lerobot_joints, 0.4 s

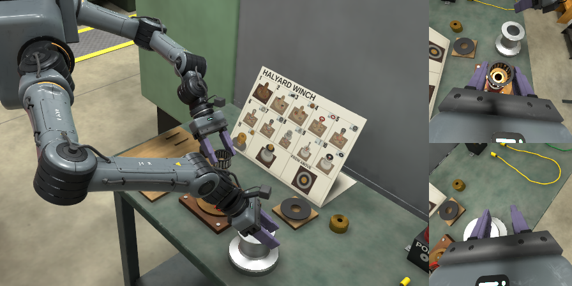R joints 102 90 -124 108 -28 -29 -68, 511 -556 157, 67 -23 -71, -33 -94 0, 43. L joints 67 1 -81 85 -41 -24 -102, 469 -267 189, 25 -72 -65, -95 -32 0, 53. Torso joints 487. Base. Camera 121 -1312 1050, 24 77 -60, 96 -27 3
{"right_j1.pos": 102.0, "right_j2.pos": 90.4, "right_j3.pos": -123.9, "right_j4.pos": 108.1, "right_j5.pos": -28.0, "right_j6.pos": -29.5, "right_j7.pos": -67.7, "right_grip.pos": 46, "left_j1.pos": 66.9, "left_j2.pos": 1.4, "left_j3.pos": -81.4, "left_j4.pos": 85.1, "left_j5.pos": -41.2, "left_j6.pos": -24.0, "left_j7.pos": -101.7, "left_grip.pos": 56, "t1.pos": 487.3, "forward.pos": 0.0, "left.pos": 0.0, "turn_left.pos": 0.0}

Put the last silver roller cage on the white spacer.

{"right_j1.pos": 102.0, "right_j2.pos": 90.4, "right_j3.pos": -123.9, "right_j4.pos": 108.1, "right_j5.pos": -28.0, "right_j6.pos": -29.4, "right_j7.pos": -67.7, "right_grip.pos": 46, "left_j1.pos": 65.5, "left_j2.pos": 1.9, "left_j3.pos": -82.6, "left_j4.pos": 84.6, "left_j5.pos": -38.6, "left_j6.pos": -23.6, "left_j7.pos": -103.5, "left_grip.pos": 46, "t1.pos": 487.3, "forward.pos": 0.0, "left.pos": -0.1, "turn_left.pos": 0.0}
